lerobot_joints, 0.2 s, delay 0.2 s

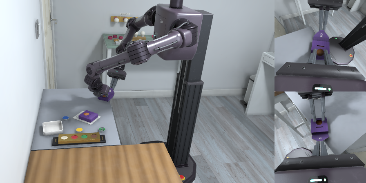R joints 27 66 -74 124 -16 -24 -127, 370 -85 31, 40 55 -74, 81 -59 0, 3. L joints 80 23 -115 74 -44 41 -157, 436 2 34, -42 -57 -71, -81 59 0, 24. Torso joints 754. Base. Camera 708 1441 778, -28 -85 -44, -96 27 8
{"right_j1.pos": 26.9, "right_j2.pos": 65.7, "right_j3.pos": -74.0, "right_j4.pos": 124.4, "right_j5.pos": -15.9, "right_j6.pos": -24.4, "right_j7.pos": -126.7, "right_grip.pos": 3, "left_j1.pos": 80.1, "left_j2.pos": 23.1, "left_j3.pos": -114.9, "left_j4.pos": 74.5, "left_j5.pos": -43.8, "left_j6.pos": 41.1, "left_j7.pos": -157.1, "left_grip.pos": 22, "t1.pos": 754.4, "forward.pos": 0.0, "left.pos": 0.0, "turn_left.pos": 0.0}

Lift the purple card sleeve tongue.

{"right_j1.pos": 33.2, "right_j2.pos": 61.7, "right_j3.pos": -70.6, "right_j4.pos": 126.5, "right_j5.pos": -32.1, "right_j6.pos": -30.8, "right_j7.pos": -114.6, "right_grip.pos": 6, "left_j1.pos": 79.5, "left_j2.pos": 22.7, "left_j3.pos": -115.1, "left_j4.pos": 74.1, "left_j5.pos": -43.5, "left_j6.pos": 40.6, "left_j7.pos": -157.0, "left_grip.pos": 22, "t1.pos": 754.1, "forward.pos": 0.0, "left.pos": 0.0, "turn_left.pos": 0.0}
